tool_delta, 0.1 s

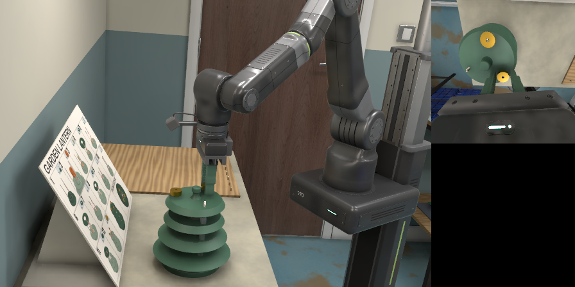R 24 484 1069, 0 100 0, -20 0 98, 31. Base. Camera 1478, 3 34 94, 100 -9 0

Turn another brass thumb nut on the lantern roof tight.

R500500500500500445500 B500500500
